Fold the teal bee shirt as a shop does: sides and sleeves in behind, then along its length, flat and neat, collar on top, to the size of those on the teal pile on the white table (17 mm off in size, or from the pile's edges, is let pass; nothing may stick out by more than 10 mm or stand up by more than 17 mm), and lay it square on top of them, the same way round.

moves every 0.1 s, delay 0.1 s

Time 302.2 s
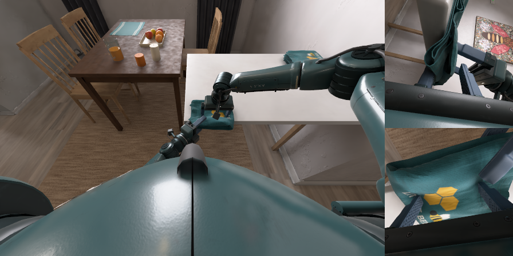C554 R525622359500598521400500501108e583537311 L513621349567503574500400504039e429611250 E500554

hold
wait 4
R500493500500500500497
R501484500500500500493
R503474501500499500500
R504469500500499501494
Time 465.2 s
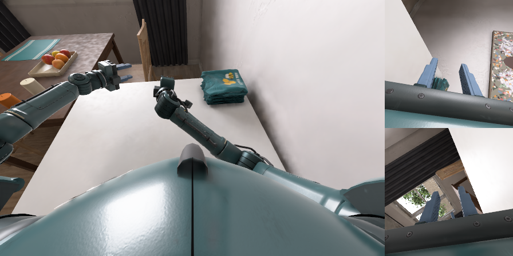C554 R473587374483532593473589464036e540597282 L426588399551525582524404514042e384563281 E500554

R528501498494511511500
R528501498494510511500
R528500499493510511500
R529500500493511511500
R528500500494511511500
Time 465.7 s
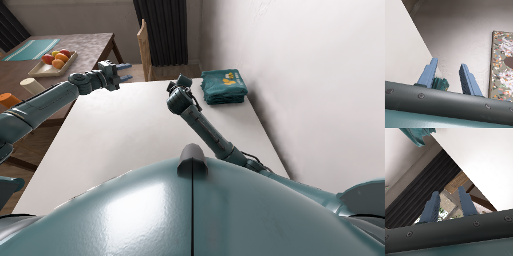C554 R489587373494541591447576462036e541600278 L426588399551525582524404514042e383563281 E500554

R528500500494511511500
R529500502493511512500
R529500503493510512500
R529500503494510511500
R529501503494510511500
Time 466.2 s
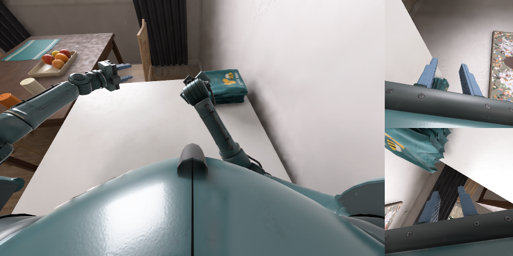C554 R505588374500552586425557466036e542601276 L426588399551525582524404514042e383563281 E500554

R529502504493509513497
R530503505493508514500
R530504505494508513500
R530505506494508513500
R530506507494508513500
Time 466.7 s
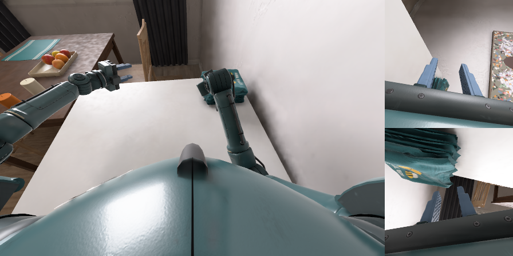C554 R520589376499561579410534473033e542601276 L426588399551525582524404514042e383563281 E500554

R531507508494508513500
R531508508494508513497
R529507508494507513500
R526507508495507511500
R521506506496505508500
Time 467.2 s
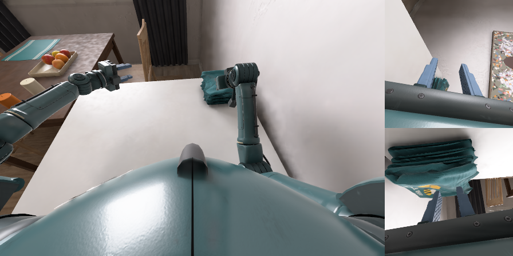C554 R536593380493569572402508484030e545600279 L426588399551525582524404514042e383563281 E500554

R514503504497503506500
R507501502
R502501501500501501500
hold
hold
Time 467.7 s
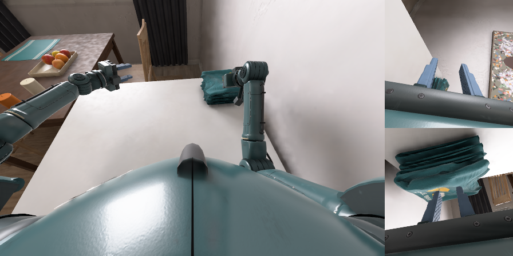C554 R541595382491571570401500488030e546599281 L426588399551525582524404514042e384563281 E500554

R500500501498500500500
R501500502496500499500
R501501504494500499500
R501502506492500499500
R502503506490500499500
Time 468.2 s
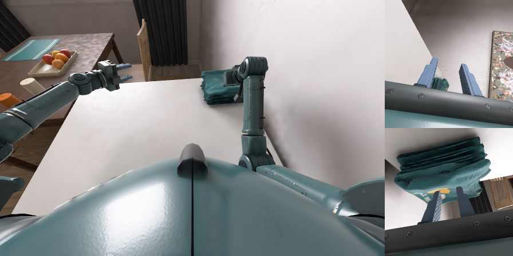C554 R541595384492577564401500488030e546595286 L426588399551525582524404514042e383563281 E500554

R502503505490500498500
R501504504490500498500
R501506503490500499500
R501507502492501499500
R500507501494500499500
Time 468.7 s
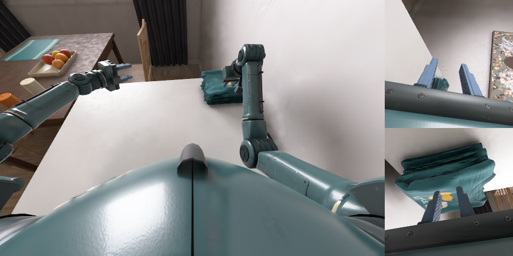C554 R542598386494587549401500489030e547588293 L426588399551525582524404514042e383563281 E500554

R499509500
R500512500
R500514499
R500513500
R500511500
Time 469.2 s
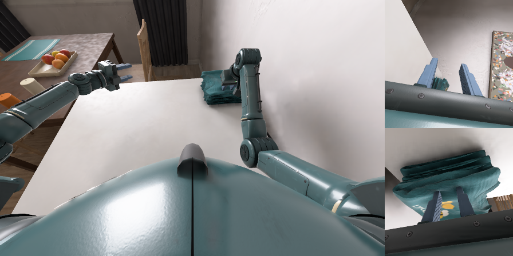C554 R542604386494588547401500488030e547589293 L426588399551525582524404514042e383563281 E500554

R501509499
hold
hold
R500503500
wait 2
R500500500
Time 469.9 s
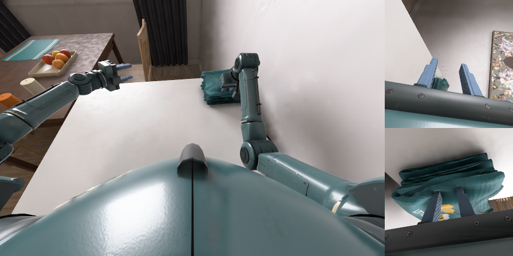C554 R542606386494588547401500488030e547590292 L426588399551525582524404514042e384563281 E500554

R500497500
R501493499
R501488499
R501486499501500500500
R501486498503500501500
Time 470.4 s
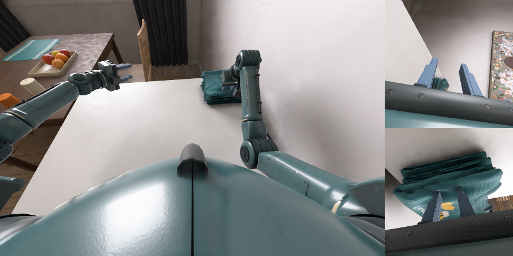C554 R542602385494588547401500488030e547589293 L426588399551525582524404514042e383563281 E500554

R502487498506500501500
R505489498508500501500
R505491498508500501500
R505494498506500501500
R503497499
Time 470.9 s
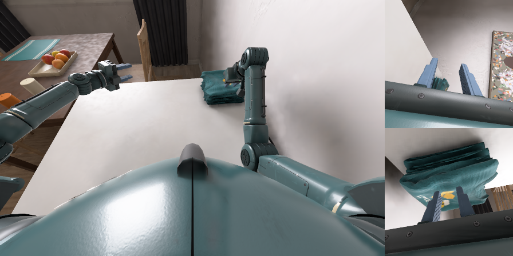C554 R544597384493582556401500488030e548592290 L426588399551525582524404514042e383563281 E500554

hold
hold
R505500502499501500500
R510500504498502500500
R516501505497503500500
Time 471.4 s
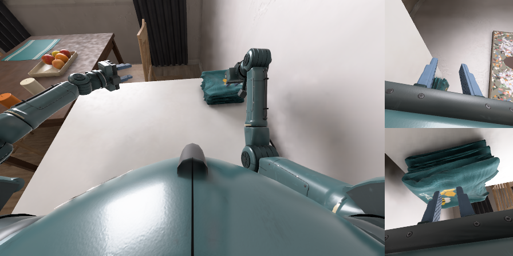C554 R545596384493581558401500488030e549593289 L426588399551525582524404514042e384563281 E500554

R519501506496503499497
R520502506495504499500
R518502506495504500500
R513503505495504500500
R509504504495504499500
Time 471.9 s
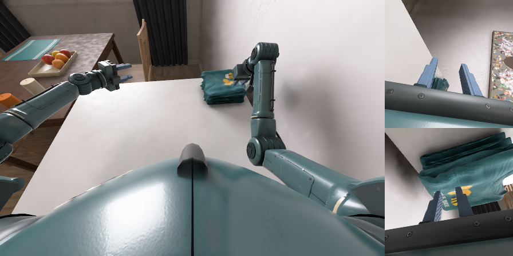C554 R556597388497586551400499495027e553587295 L426588399551525582524404514042e383563281 E500554

R506510502
R503515502499501500500
R501517501
R500515500
R500512500
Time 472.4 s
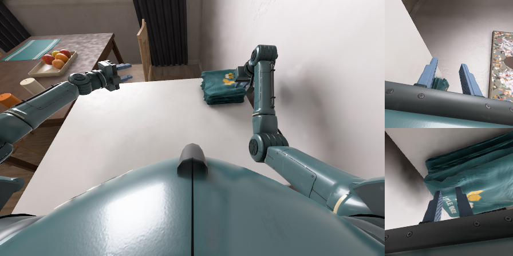C554 R558603389499588547400500499027e554588295 L426588399551525582524404514042e383563281 E500554

R500509500
hold
R500503499499500500500
hold
hold
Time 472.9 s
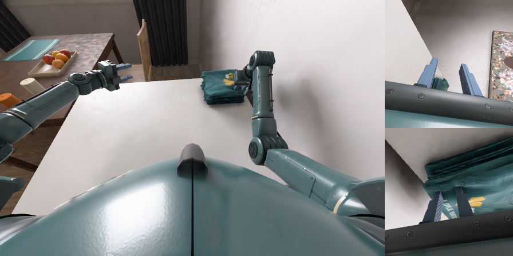C554 R558606389499588547400500499027e554588294 L426588399551525582524404514042e384563281 E500554

R500498500
R499494500
R499489500
R498484500501500500500
R496484500505499500500
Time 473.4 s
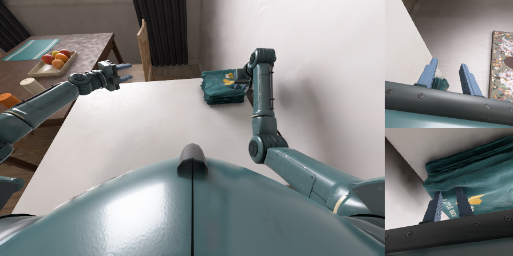C554 R558603389499588547400500499027e554587295 L426588399551525582524404514042e383563281 E500554

R493487500508498500500
R491490501511498500500
R489491502513497501503
R487493502514497501500
R487495501514497501500
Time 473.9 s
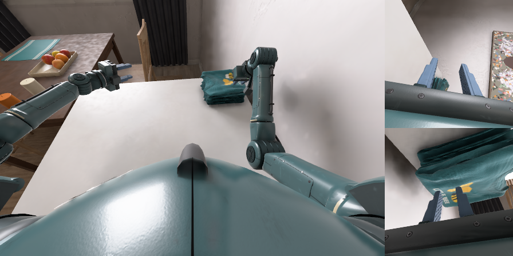C554 R554596389497580560400500495030e552591291 L426588399551525582524404514042e384563281 E500554

R488497501514497501500
R490498501514498501506
R491499501513498501500
R492500501513498502504
R493501500514499502500
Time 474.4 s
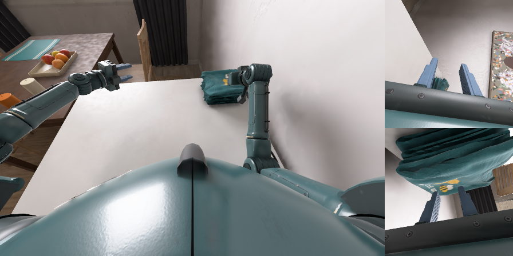C554 R548595389493561579400500491036e550599281 L426588399551525582524404514042e384563281 E500554

R494500500514499501504
R494500500513499501500
R495500500512499502500
R496501500509499501500
R498500500506499500500
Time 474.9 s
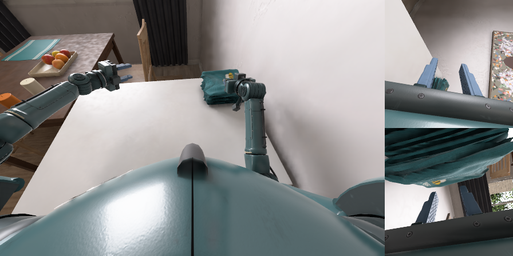C554 R544595389490538592401500489044e549605270 L426588399551525582524404514042e384563281 E500554

hold
R500500500501500501500
hold
R500501500500500500500
hold
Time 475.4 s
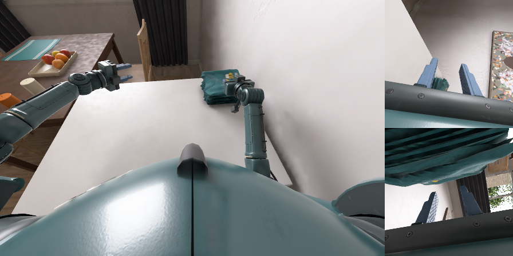C554 R544595390489534593401500488044e550606269 L426588399551525582524404514042e384563281 E500554

R500500499498500499500
R501500499495500499496
R502499498491500499500
R503500498489500499494
R503500498487500498496
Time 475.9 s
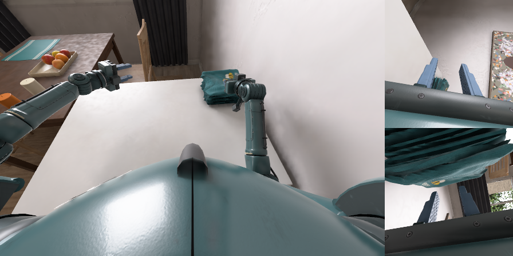C554 R545595389489543590401500488036e550605271 L426588399551525582524404514042e384563281 E500554

R503500497486500498494
R502500497485500498500
R503500497485500498496
R503500497486500498500
R503500497486501498495
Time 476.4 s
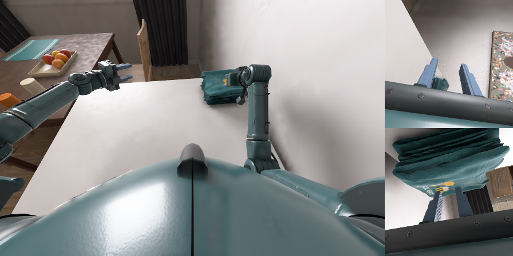C554 R546595387491568573401500488026e550598283 L426588399551525582524404514042e384563281 E500554

R502500498485501498500
R502500498485500498500
R502500498485499498500
R502501497486499498495
R502503497486500498500
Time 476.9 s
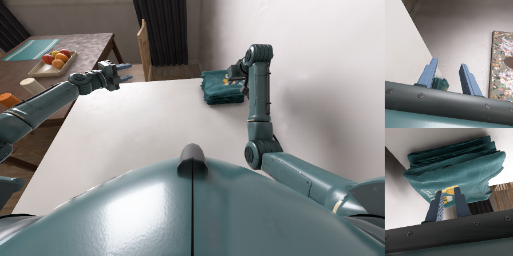C554 R547595386493584554401500487017e551590292 L426588399551525582524404514042e383563281 E500554

R502504497486499498500
R501505498486499498500
R501507498486499498496
R501507498486499498500
R501508499488499499500
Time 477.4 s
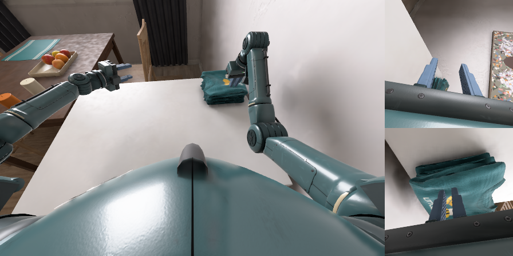C554 R547598385496596527401500485012e552579302 L426588399551525582524404514042e383563281 E500554

R501510499492500499500
R501512499
R500513499
R500513499
R500511500
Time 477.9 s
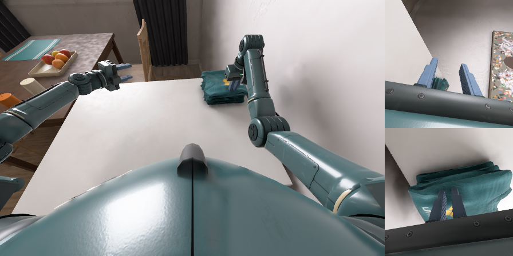C554 R548605384497598520401500485012e552578302 L426588399551525582524404514042e383563281 E500554

R500508501
R500505500
hold
hold
R500502500500500500509
hold
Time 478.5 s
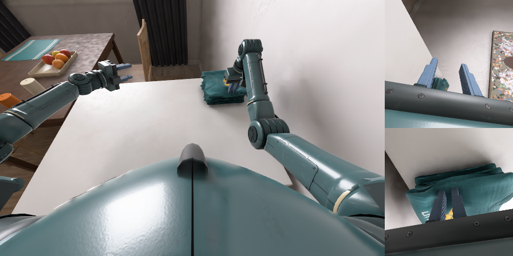C554 R548606384497598521401500485012e552578302 L426588399551525582524404514042e384563281 E500554

hold
hold
R500502500500500500510
hold
hold
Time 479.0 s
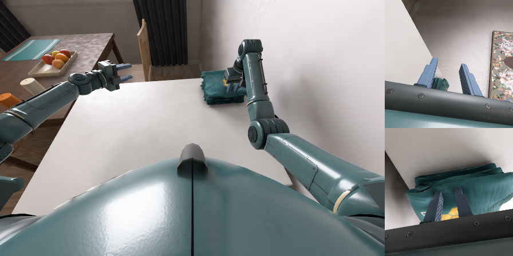C554 R548606384497598521401500485029e552578302 L426588399551525582524404514042e384563281 E500554

hold
R501502500500500500511
hold
hold
hold
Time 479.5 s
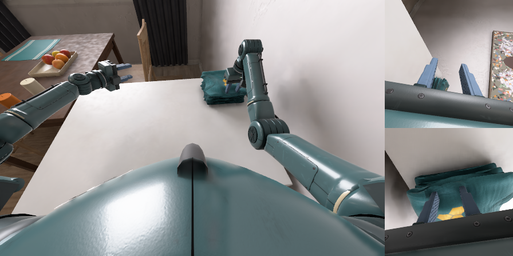C554 R548606384497598521401500485041e552579302 L426588399551525582524404514042e384563281 E500554

R500502500499500500510
hold
hold
hold
R500502500500500500510
hold
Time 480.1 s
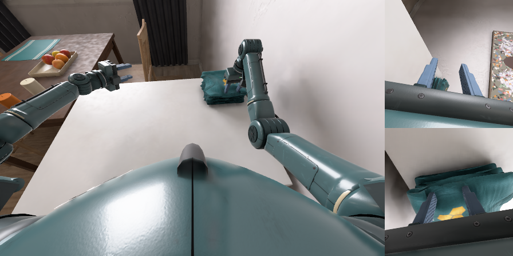C554 R548606384497598520401500485054e552578302 L426588399551525582524404514042e384563281 E500554

hold
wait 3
R498502499500500500509
R496502499500500500516
R495502499
R495501499500500500514
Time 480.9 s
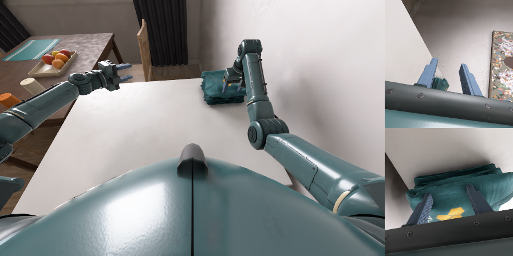C554 R547607384497598521401500485075e551579302 L426588399551525582524404514042e384563281 E500554

R495501499
R495502499500500501508
R495501499
R496501500500500500509
R495501500
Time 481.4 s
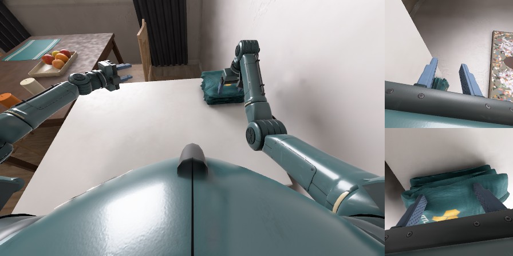C554 R544607384497598521401500485096e550579301 L426588399551525582524404514042e383563281 E500554

R496501500
R497501500
hold
hold
hold
